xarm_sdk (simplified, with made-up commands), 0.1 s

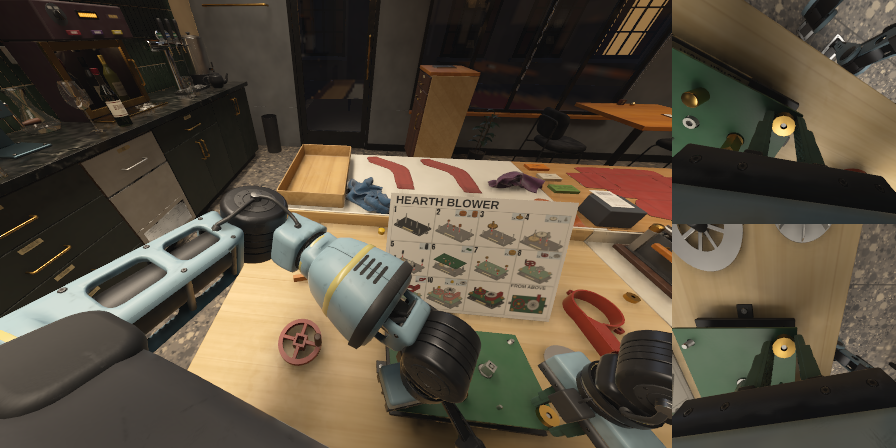R 385 -281 68, 0 -1 -100, -88 -47 0, 28. L 322 -50 66, 0 0 -100, -52 86 0, 27. Base. Camera 184 30 561, 71 27 -65, 36 -93 0
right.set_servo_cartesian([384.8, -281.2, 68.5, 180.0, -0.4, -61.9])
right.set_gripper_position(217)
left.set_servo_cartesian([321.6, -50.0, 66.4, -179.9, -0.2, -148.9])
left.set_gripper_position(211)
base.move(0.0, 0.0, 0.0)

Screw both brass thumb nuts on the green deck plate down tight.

right.set_servo_cartesian([384.8, -281.2, 69.5, 180.0, -0.4, -72.9])
right.set_gripper_position(134)
left.set_servo_cartesian([323.6, -47.1, 67.4, -179.9, 0.3, -177.4])
left.set_gripper_position(134)
base.move(0.1, -0.1, 0.0)
